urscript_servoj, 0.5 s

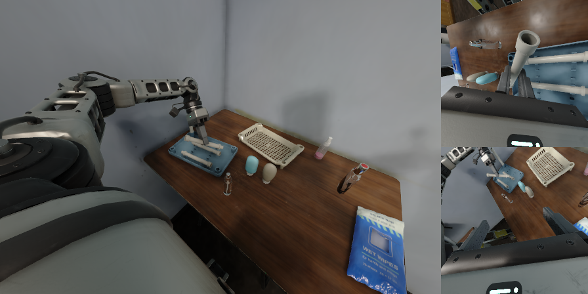R joints 54 46 -20 117 -74 90 5, 390 -125 352, 10 77 -62, 86 -38 -34, 110. L joints 77 70 -89 75 -57 90 -15, 403 374 125, -23 -55 -81, 21 78 -59, 16. Torso joints 378. Base. Head 39 43. Camera 104 52 506, 57 46 -69, 63 -78 0
servoj([0.9510, 0.8023, -0.3568, 2.0364, -1.2902, 1.5686, 0.0959]) # right
rq_move(0) # right
servoj([1.3482, 1.2166, -1.5618, 1.3088, -0.9934, 1.5744, -0.2582]) # left
rq_move(219) # left
set_torso([0.378])
set_base([0.000, 0.000, 0.0000])
set_head([0.6797, 0.7549])

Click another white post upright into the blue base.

servoj([0.9492, 0.8026, -0.3569, 2.0370, -1.2909, 1.5677, 0.0949]) # right
servoj([1.3884, 1.1863, -1.6305, 1.2878, -0.8897, 1.6119, 0.1065]) # left
rq_move(255) # left
set_base([0.000, 0.000, -0.0003])
